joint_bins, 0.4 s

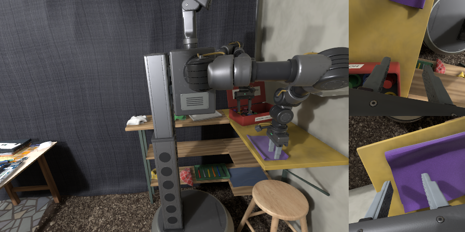R joints 92 17 -127 114 -52 -12 2, 420 -139 29, 0 7 -100, 1 100 7, 49. L joints 101 36 -115 133 -63 -6 95, 386 203 135, 0 -13 -99, -100 -2 1, 54. Torso joints 746. Base. Camera -5 -902 548, -5 93 -36, 100 2 -8

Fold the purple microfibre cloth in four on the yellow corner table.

115 131 137 120 121 122 120 113 127 128 128 127 128 127 127 127 130 128 128 128
